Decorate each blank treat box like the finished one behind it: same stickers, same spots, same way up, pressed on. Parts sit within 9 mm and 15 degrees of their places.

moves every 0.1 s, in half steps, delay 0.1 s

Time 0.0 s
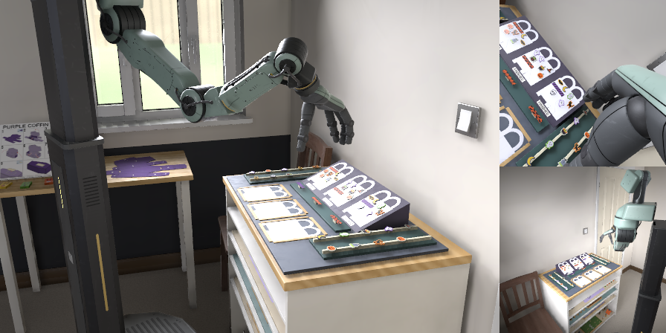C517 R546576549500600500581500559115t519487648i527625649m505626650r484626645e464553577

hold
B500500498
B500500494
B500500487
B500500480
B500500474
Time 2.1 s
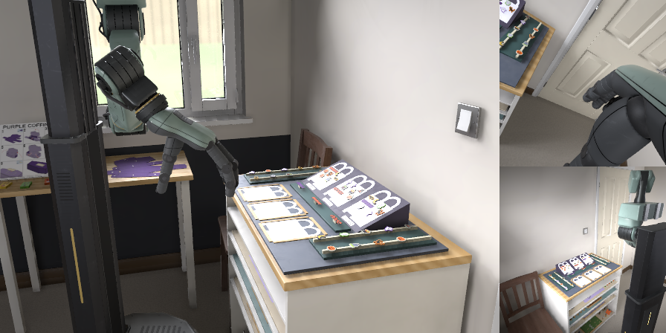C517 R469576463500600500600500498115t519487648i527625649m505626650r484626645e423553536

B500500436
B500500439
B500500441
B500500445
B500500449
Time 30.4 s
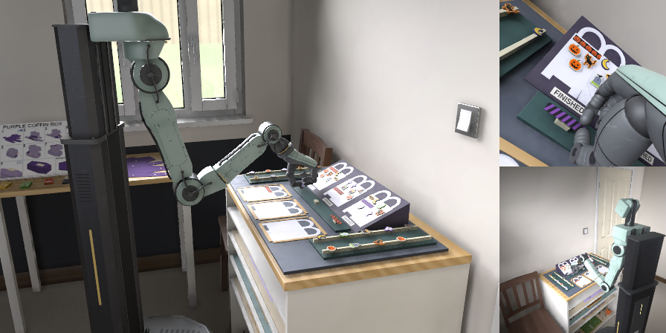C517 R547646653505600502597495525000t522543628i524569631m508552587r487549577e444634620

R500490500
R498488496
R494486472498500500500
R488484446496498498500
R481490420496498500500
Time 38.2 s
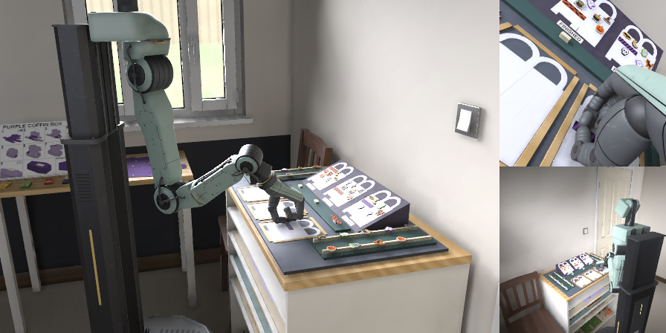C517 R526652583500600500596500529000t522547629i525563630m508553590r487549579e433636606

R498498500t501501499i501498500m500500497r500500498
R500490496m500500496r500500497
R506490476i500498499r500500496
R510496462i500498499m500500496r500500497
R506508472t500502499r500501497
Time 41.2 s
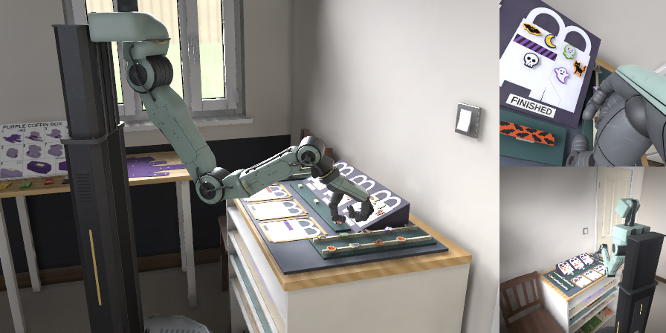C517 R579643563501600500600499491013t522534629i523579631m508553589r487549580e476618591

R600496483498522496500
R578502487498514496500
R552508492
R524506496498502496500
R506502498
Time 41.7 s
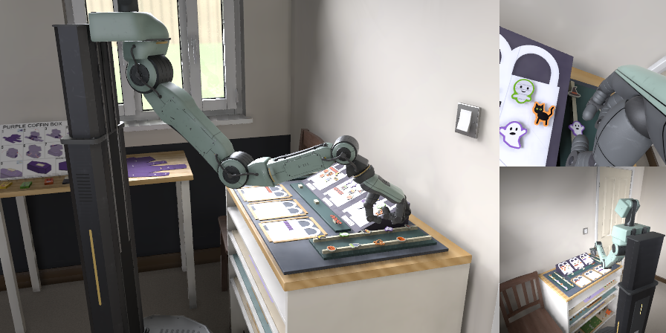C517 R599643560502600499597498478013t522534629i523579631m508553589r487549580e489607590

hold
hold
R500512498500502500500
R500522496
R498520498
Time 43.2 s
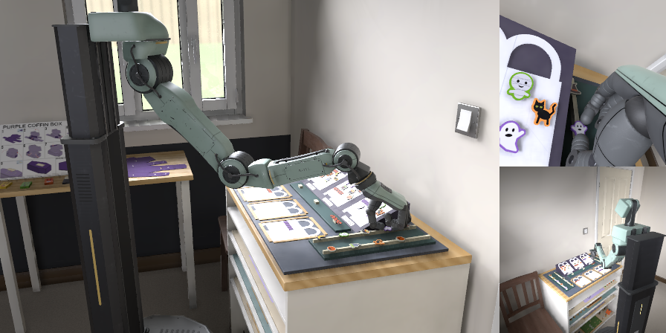C517 R600648559503600499597497476008t522535628i524571631m508553589r487549579e488608590

R496492500t500502500i500498499
R478486502m500500496r500501497
R454480504
R428484505r500501498
R410490505
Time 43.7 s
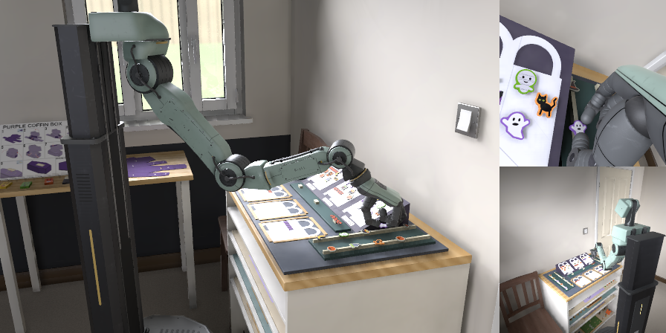C517 R595645560504600499597496476007t522536629i524572631m508553583r486549574e484612591

R402496507502500502500
R402500507
R402502507502502504500
R402504507
R402504507500500504500
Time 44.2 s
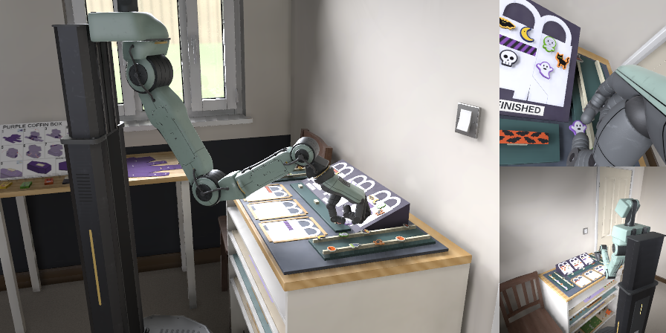C517 R566643562503600499597496475007t522536629i524572631m508553583r486550573e461627596

R402504507
R402506505502500504500
R402508507502500506500
R404510507
R410512507
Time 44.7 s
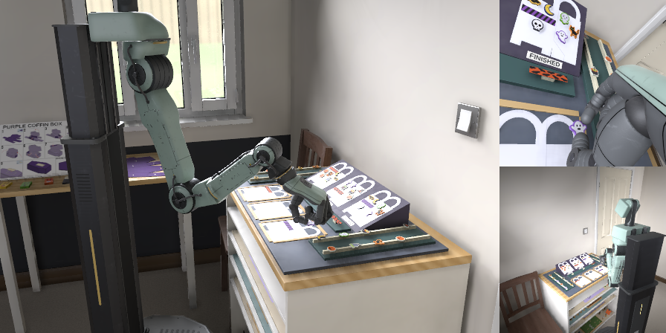C517 R538645564502600499597498475007t522536629i524572631m508553583r486550573e441634602

R430514505
R456514502
R480510500
hold
hold
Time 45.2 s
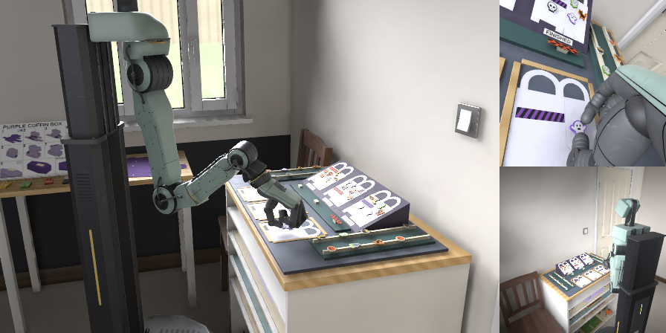C517 R525647564501600500597499475007t522536629i524572631m508553583r486550573e432636606

R500500500500502502500
hold
hold
R500510496500506500500
R500520492500512500500
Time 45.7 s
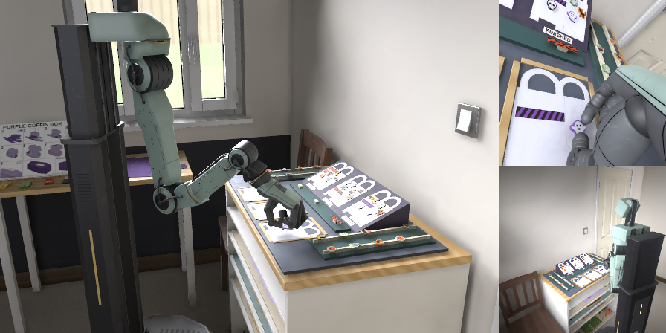C517 R525648564500600500596500474007t522536629i524572631m508553583r486550573e432636606

R500518494500510500500
R500512498i500498500
Rt500501500i500499500
R500502500t500499500i500501500
R500496500
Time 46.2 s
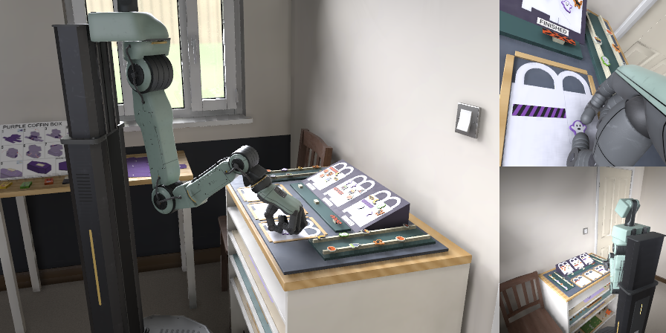C517 R525651563500600500595500468007t522536629i524572631m508553583r486550573e431636607

R500490500t500498500i500502500
R502490500t500496500i499506500m500500503r500499503
Rt500498500m500500505r500499504
Rt500500499m500500505r500499505
Rt500502500
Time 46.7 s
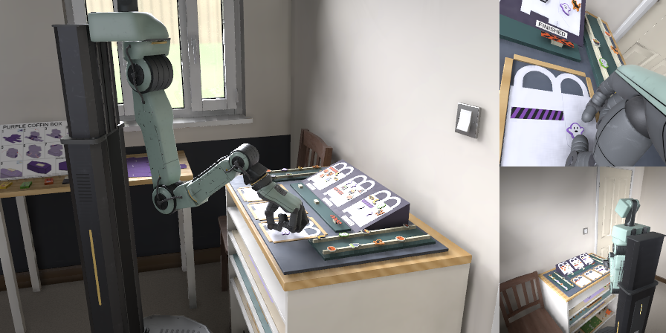C517 R525650563500600500595500468013t522533629i523578631m508553586r487549577e432636607

R498500500i500498500m500500502r500500502
R498498502t500505500i501494499m500500502r500500501
R496498504i501494500
R496500504i501495500
R496500504t500502500i501495500
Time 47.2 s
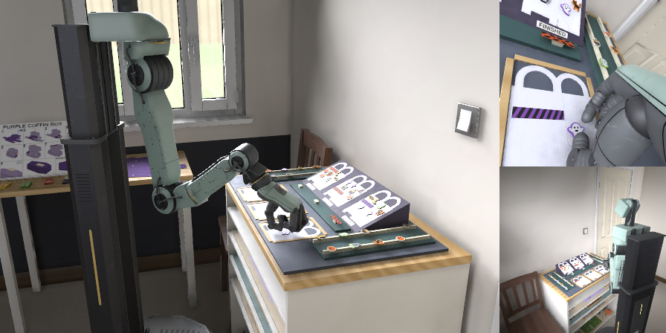C517 R524650564500600500595500468006t522538629i524573631m508552590r487549579e431636607

Ri500495500
Rt500502500i500495500
R500502500t500503500i500495500
R500504500t500504500i501495500
R500510500t500504500
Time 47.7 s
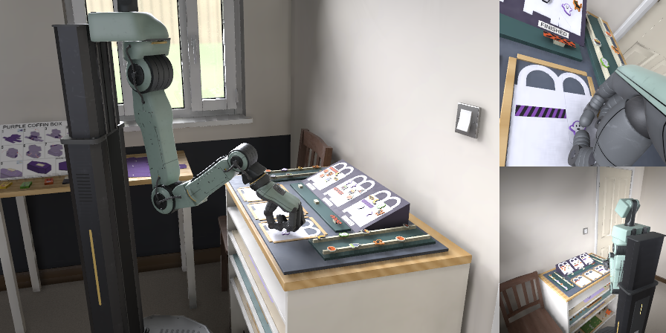C517 R524650564500600500595500468000t522541629i525566631m508552590r487549579e430636607

R500514500t500505500
R500510500t500504500i500499500
Rt500504500
Rt500504500
Rt500500499
Rt500501499i500498500m500500498r500500499
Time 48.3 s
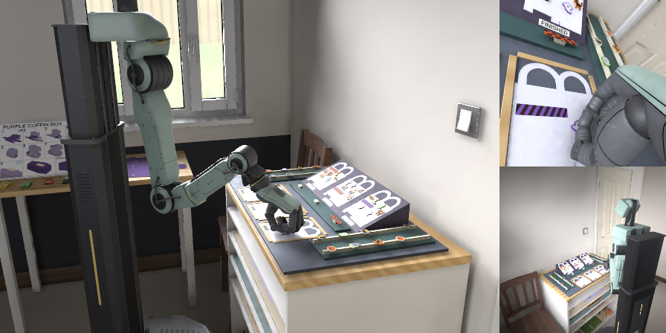C517 R524651564501600500595499468000t522547629i525563630m508552590r487549579e430636608

R500498500m500500496r500500497
R502486500500498500500m500500497
R516474490500490500500t500498500i499503500
R534468476500480500500t500492500i498512500m500500502r500500501
R556472462500462498500t500487502i498517500r500500503
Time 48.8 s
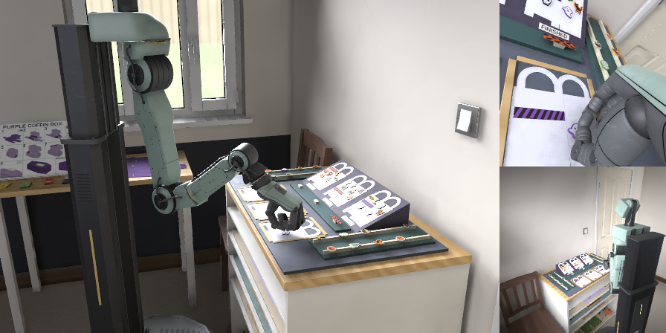C517 R527647563500600500596500474000t522545629i525564630m508553586r487549577e436635603

R572476453500444498500t500489500m500500503
R576480449500440496500
R572484449502446496500
R554496462502462496500
R536506476500480496500
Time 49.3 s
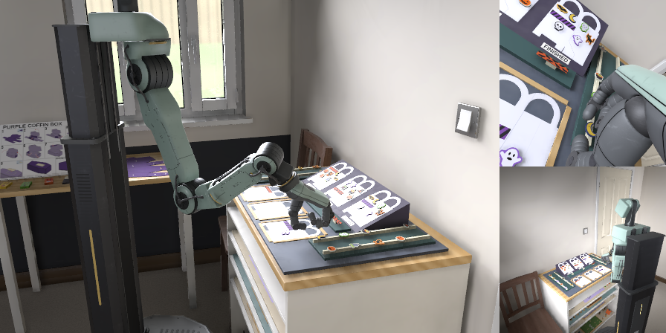C517 R546642550502600501598498522014t522533628i523579631m508552590r487549579e458625584

R518508490500492498500
hold
hold
R498512498498512500500
R498524494498522500500
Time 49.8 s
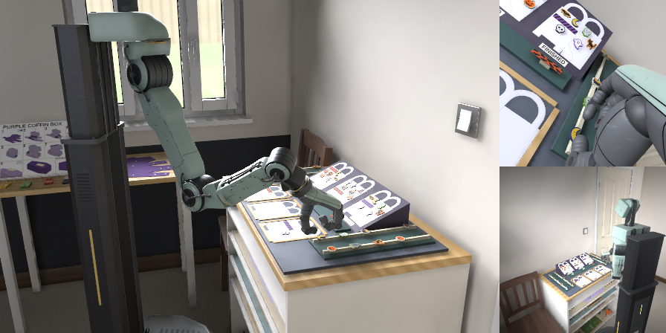C517 R549643548503600501596496528014t522533628i523579631m508552590r487549579e459624582

R498522498
R500512500498504498500t500501500i500498500
R500508500500502500500t500505500i500495500
hold
Ri500495500
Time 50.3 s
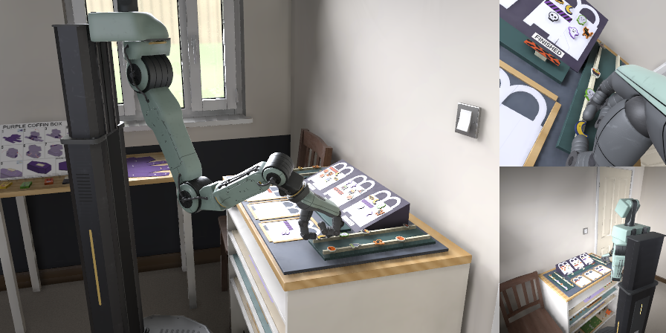C517 R549647547503600500598497518012t522534628i523578631m508552590r487549579e456626585

R500502500i500495500
Rt500498499i500499499
Rt500499499i500498499m500500497r500500498
R500502500m500499496r500500496
R500498500t500501500i500497499
R498496500m500500496r500500497
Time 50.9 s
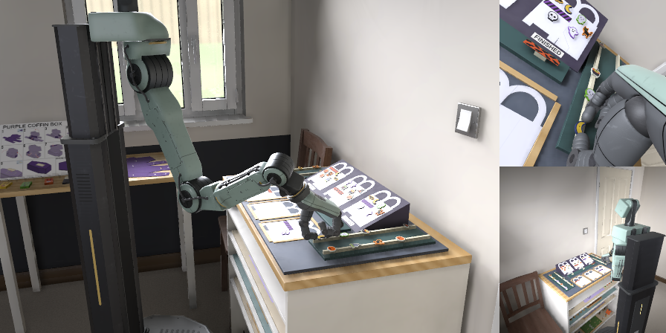C517 R549647547503600500598497518008t522536628i524574630m508552587r487549577e457626585

R496492504r500501497
R488486522t501502499
R480482544498498500500m500500499
R469488568498494502500
R459496586500492504500t500502499
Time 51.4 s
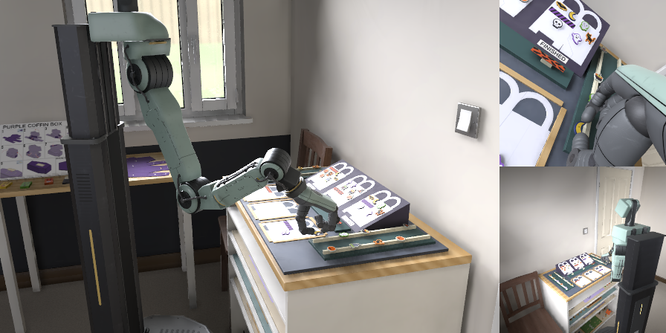C517 R546644554503600499598497519008t522536628i524574630m508552583r487550573e453629590

R457504590500492504500
R461510584500492504500
R471516562
R482518538502496502500
R492512516502498502500
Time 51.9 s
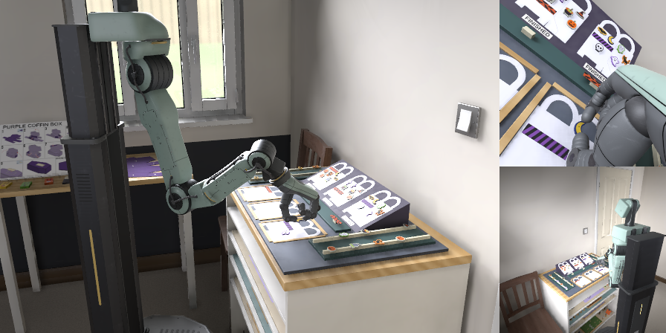C517 R535647575501600499597499525008t522536628i524574630m508552583r487550573e443634601

R498504504
hold
hold
R502510500500508500500
R504518498500514500500
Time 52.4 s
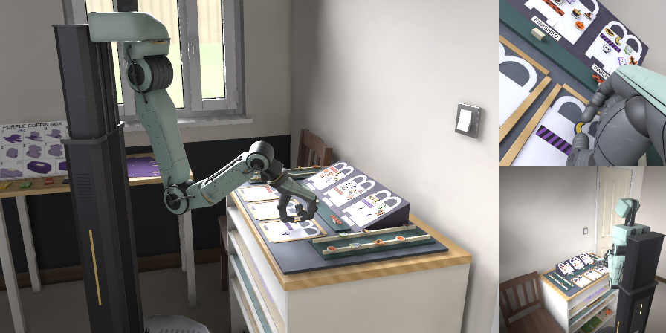C517 R535648576500600499597500523008t522536628i524574630m508552583r487550573e442634601

R502516498500510500500
R500510500t500501499
R500506500t500501500i500499500
Rt500499500i500501500
R500498500
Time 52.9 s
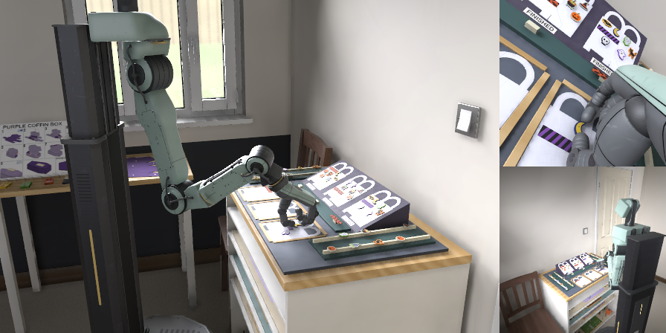C517 R535651576500600499598500518008t522536629i524574631m508552583r487550573e440635602

R498494500t500501500i500499500m500500507r500499506
R498492502t500503499i500497499m500500504r500499504
R496494504t500501500i500499500m500500505r500499505
R496498504t500504500i501497500
R496500502i501496501r500500502
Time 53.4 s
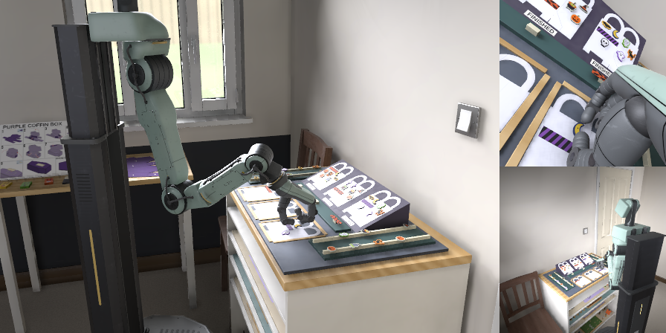C517 R534650576500600499598500518006t522538628i524573630m508552589r487548579e440635603

R498500502t500504500
Rt500503500i500495500
Rt500503500i500495500
R500502500t499503500i500495500
R500510500t500504500i501496500
